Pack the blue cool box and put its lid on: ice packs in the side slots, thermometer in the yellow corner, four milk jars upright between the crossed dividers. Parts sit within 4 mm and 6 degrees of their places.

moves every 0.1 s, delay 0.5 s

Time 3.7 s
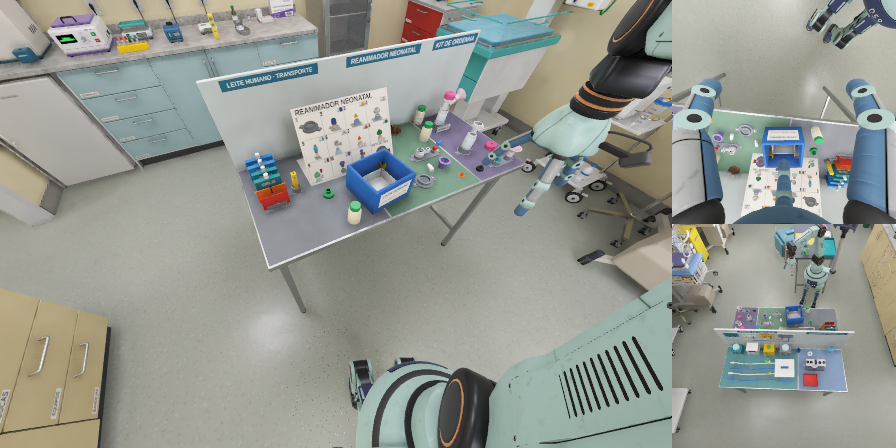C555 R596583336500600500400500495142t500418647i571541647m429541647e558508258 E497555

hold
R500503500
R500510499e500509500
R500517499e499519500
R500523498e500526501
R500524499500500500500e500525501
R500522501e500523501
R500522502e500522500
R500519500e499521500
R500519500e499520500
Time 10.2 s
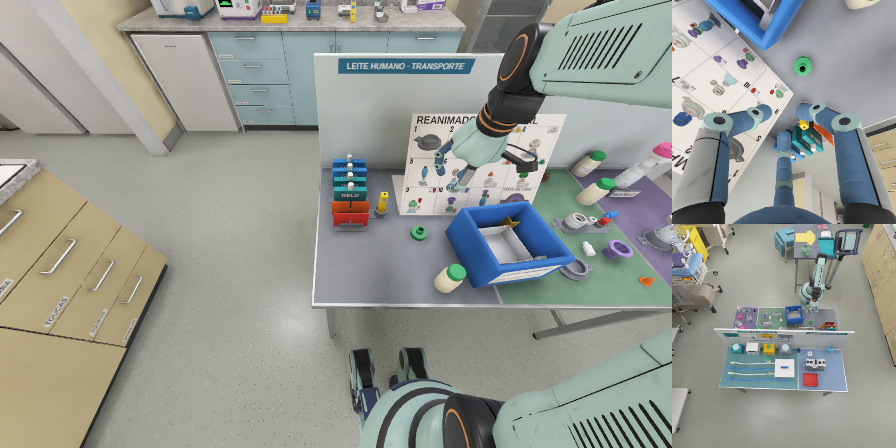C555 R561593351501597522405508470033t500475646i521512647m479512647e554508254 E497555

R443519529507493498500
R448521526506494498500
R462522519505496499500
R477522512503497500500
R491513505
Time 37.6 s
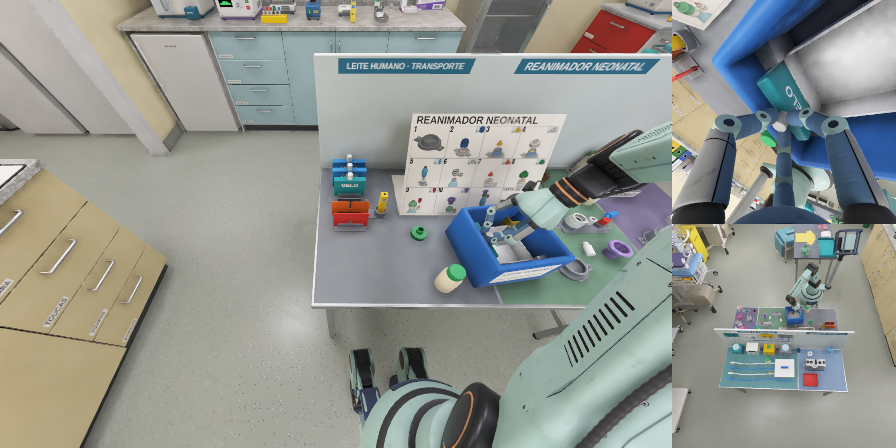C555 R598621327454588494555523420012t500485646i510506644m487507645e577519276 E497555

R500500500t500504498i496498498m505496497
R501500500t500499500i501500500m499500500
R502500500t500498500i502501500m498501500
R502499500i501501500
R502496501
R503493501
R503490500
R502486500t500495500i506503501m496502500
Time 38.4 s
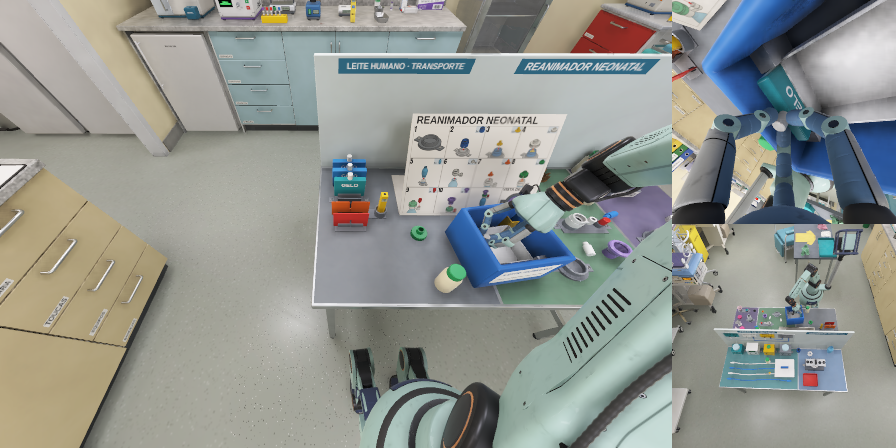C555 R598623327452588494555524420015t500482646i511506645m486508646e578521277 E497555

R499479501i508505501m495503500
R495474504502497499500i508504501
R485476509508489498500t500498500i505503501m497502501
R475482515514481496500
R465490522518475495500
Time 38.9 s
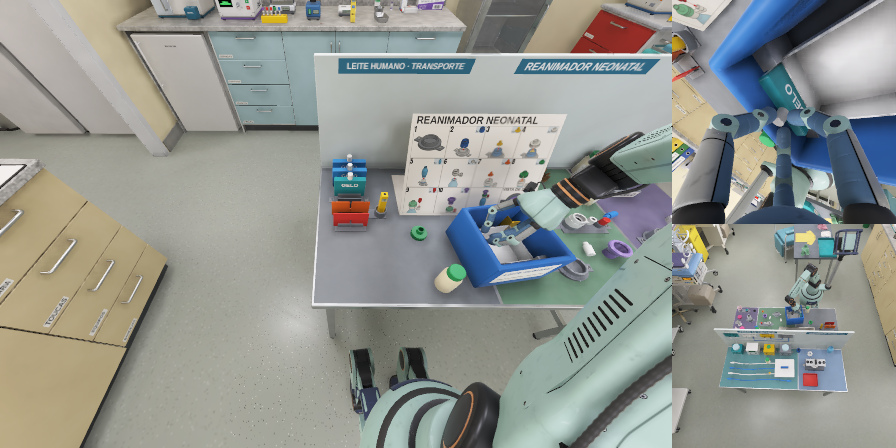C555 R599620327452588494555524420017t500482646i512507645m485508646e578520276 E497555

R457496528521470494500
R454500530521468492500
R453500530521468491500
R454500529520468490500
R454500530519467489500
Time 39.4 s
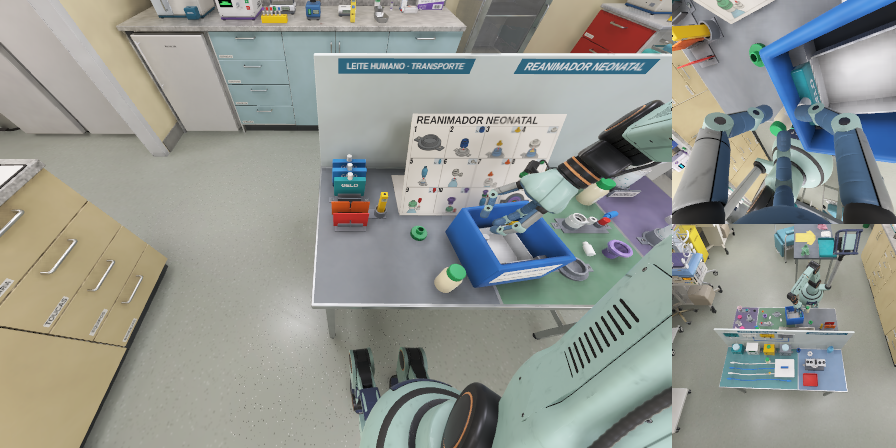C555 R591608332457590498571532437031t500476646i520511646m479512646e569515270 E497555

R454500531518466488500
R454500530517467488500
R454499529515467487500
R454499530515467486500
R454500531514467485500
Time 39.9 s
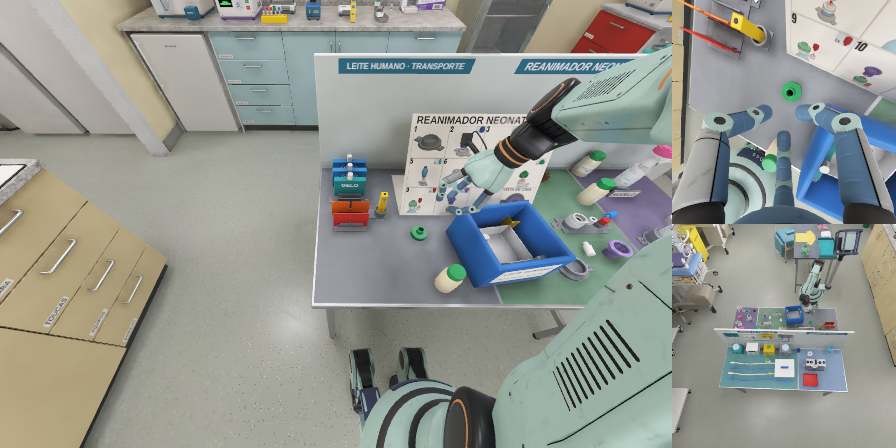C555 R567608348470595511595530502032t500476646i520512646m479512646e559512267 E497555

R455500530513467484500
R453501530512467483500
R454501530511467482500
R456502529510468481500
R461505525508472483500
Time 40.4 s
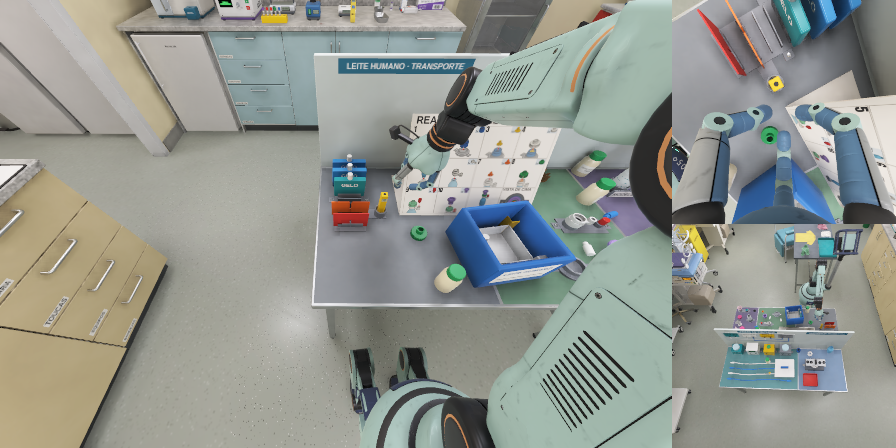C555 R542608365483596524577498563032t500476646i520512646m479512646e553514270 E497555

R471511518506479487500
R483514511504487491500
R493510505502493496500
hold
hold
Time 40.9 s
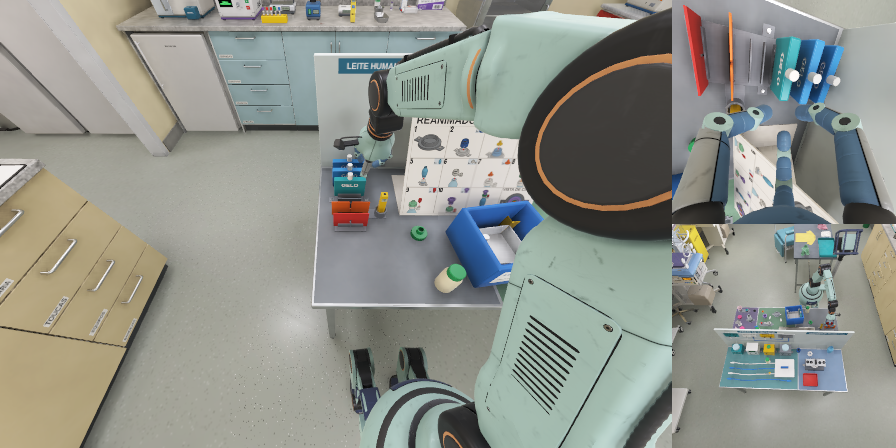C555 R517609381496593537521465591032t500476646i520512646m479512646e543520281 E497555

R500500500
R500502501
R500514501
R500526501500500499500
R500529500
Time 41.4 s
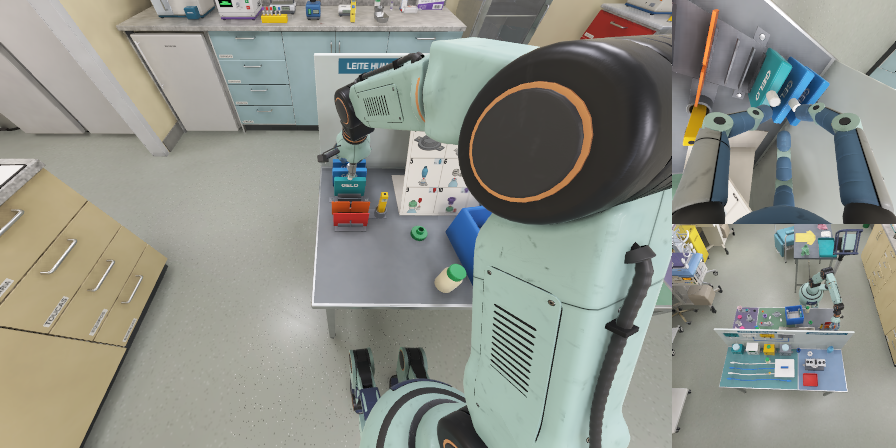C555 R511613385500591541500459591032t500476646i520512646m479512646e540522284 E497555

R500525500
R500514500
R500505500
hold
Rt500505500i496498500m505497500
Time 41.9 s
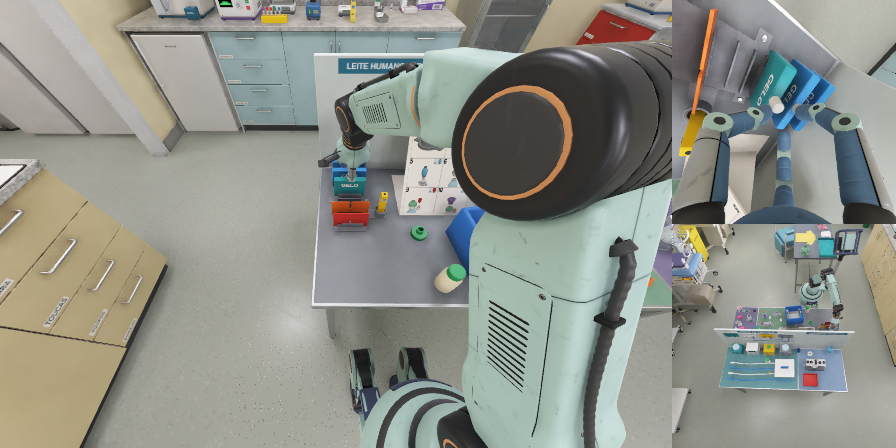C555 R511620385500591541500459591032t500476646i520512646m479512646e539525287 E497555

Rt500503500i499499500m502499499
Rt500506498i492495497m509495496
Rt500504500i496498500m504498500
Rt500503501m502499501
Rt500502502i499500502m496503502
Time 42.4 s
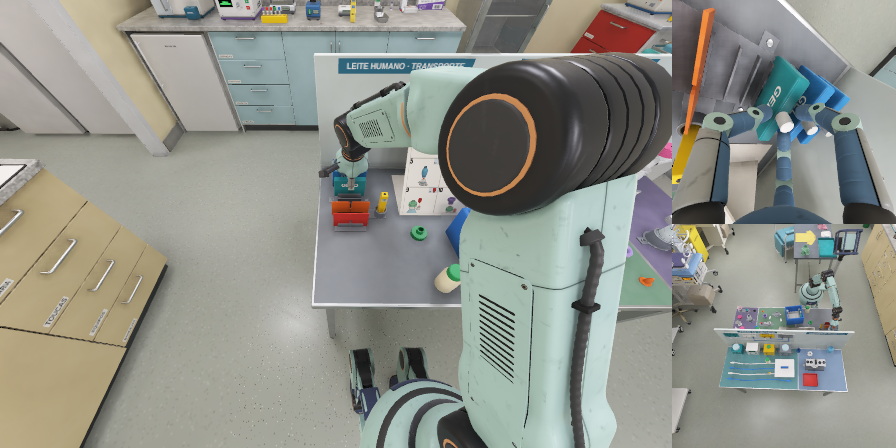C555 R511626385500591541500459591032t500476646i520512646m479512647e539526289 E497555

Rt500504501i497498501
Rt500504498i496497498m505497498
Rt500505497i493496496m509494497
Rt500505497i493496496m510494496
Rt500506498i492496497m509495497
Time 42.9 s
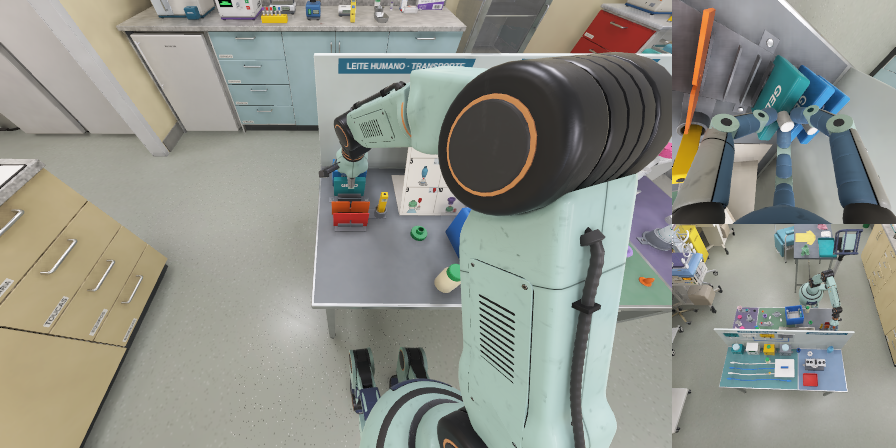C555 R511626385500591541500459591019t500483646i515509646m485509646e539526288 E497555

Rt500507497i491496496m510495496
Rt500507497i490496495m511495495
R500498500t500508496i489495494m512494494
R500486500i488494493m513493493
R501471500i489495494
R504456498500502501500
R508446496498505501500t500509496i488495494m514493493
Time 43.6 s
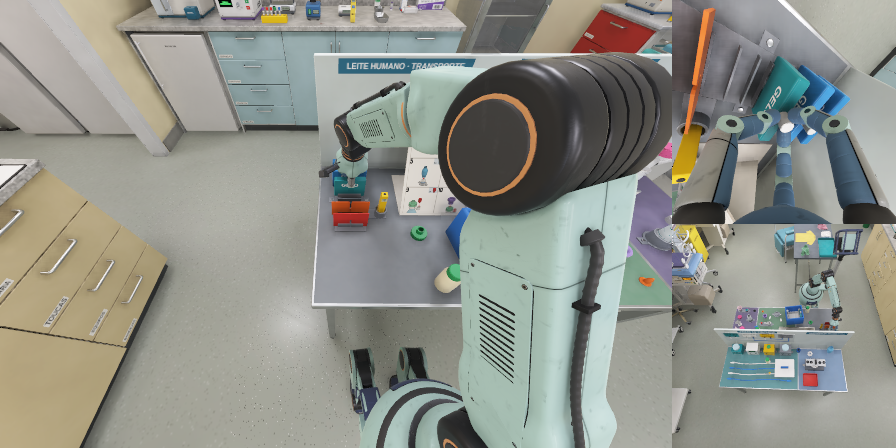C555 R511626385500591541500459591013t500487646i513506646m486508646e539526288 E497555

R518441492497510501500t500510495i486494493m515492492
R528443487496514501500t500511495i485493492m516491491
R539456483495516501500
R547471480495518500500t500510495i486494492m516492491
R555484476495519500500t500509495
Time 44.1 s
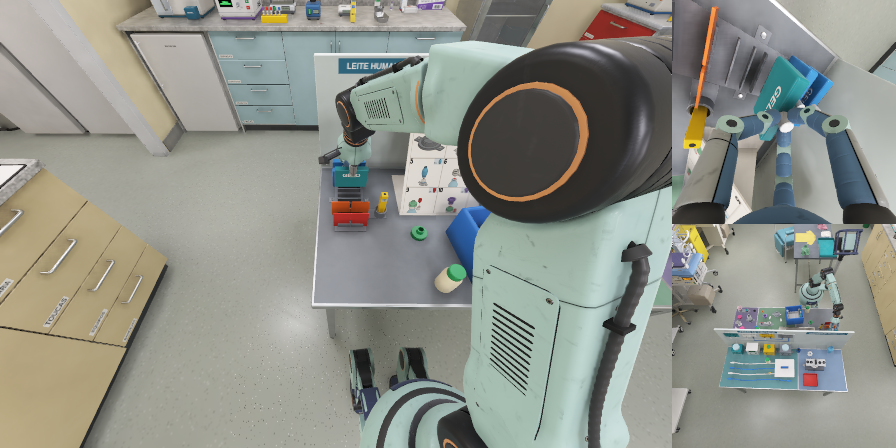C555 R513609384501592540503460592013t500487646i513506646m486508646e541521283 E497555

R559494473495520499500i487495493m515492492
R561499473495521499500m514492492
R561500473495521498500
R562500473496521498500t500509496m515492492
R563500473497521497500
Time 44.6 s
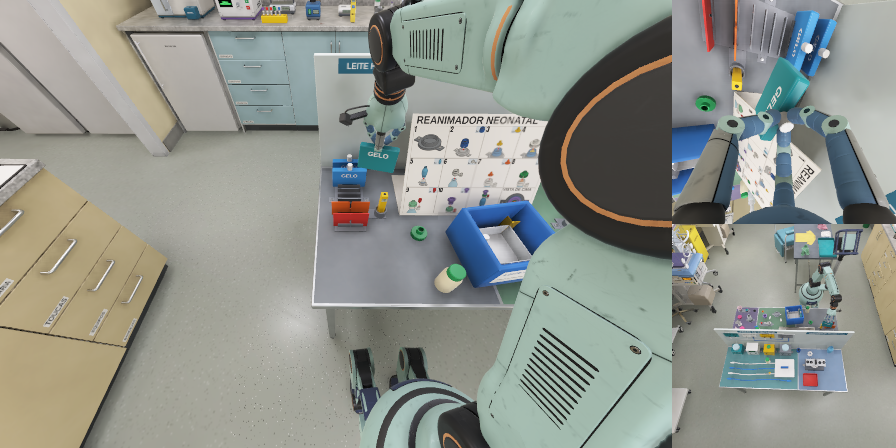C555 R535588375510595531531468589012t500487646i512506646m486508646e548514272 E497555

R562500472497521496500
R562500472498522496500
R562500473498522495500
R562500473498521495500t500508496i488496494m514493493
R563500473499521494500
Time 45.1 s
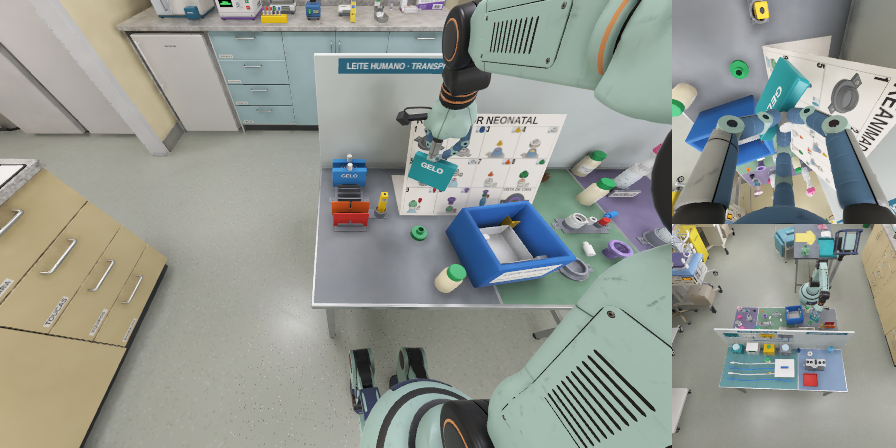C555 R568587361521596518562473574012t500487646i512506646m486507646e554511264 E497555

R561500473500520494500
R560502474500520493500i489496494
R556504476500519493500
R543510481500514494500
R527513488500509496500
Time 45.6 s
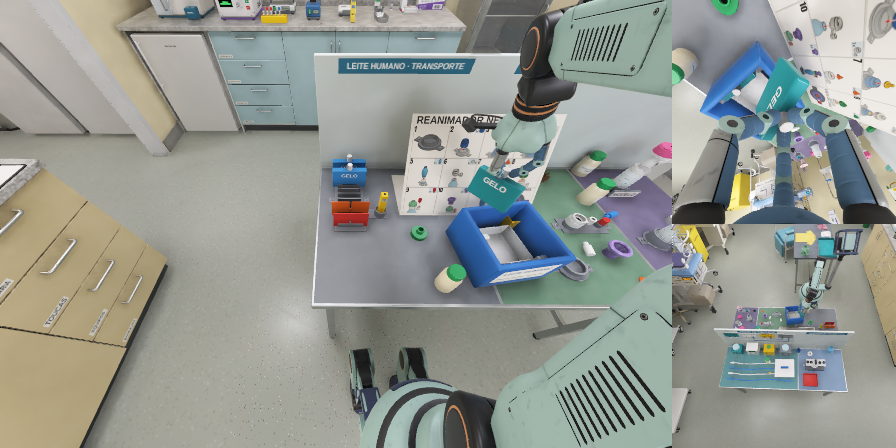C555 R602587346532595505584469545013t500487646i512506646m486507646e557510261 E497555

R514509494500505497500
hold
hold
R500500500
R500502500
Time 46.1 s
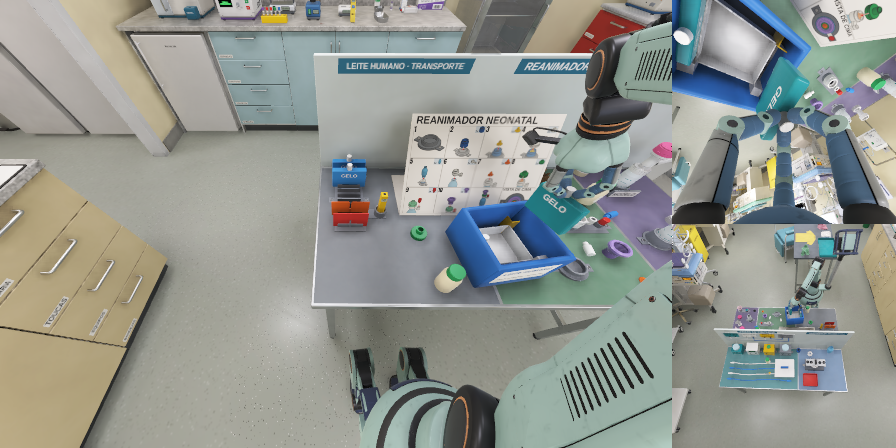C555 R627590335540591495590461520013t500487646i513506646m486508646e561511264 E497555

R501514499500503498500
R503526498501505497500
R505532499
R506532500500501499500t501507496i489497495
R504525500
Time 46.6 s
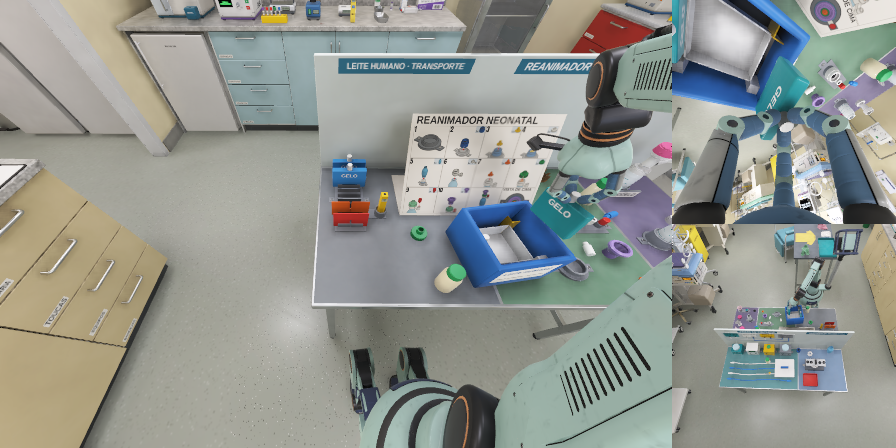C555 R628592334542591494590460519013t500487646i513506646m486508646e562511264 E497555

R501516500
R499509502t501508496i487496494m515492491
R499505505t501509496i486496493m516491490
R500503506t501509496
R500503506t501509496
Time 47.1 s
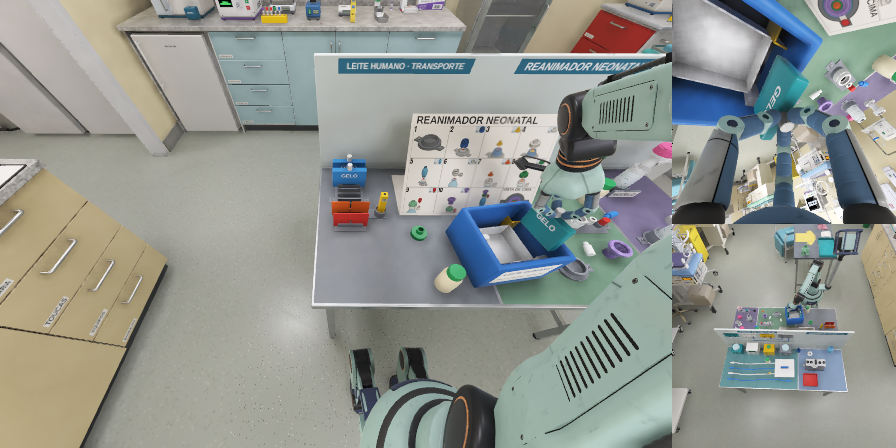C555 R630606334544589492589457514013t500487646i513506646m486508646e564513268 E497555

R500504503t501509496
R500507499501500500500
R500510495504500500500
R501513493506500500500t501508496
R501517492507500498500
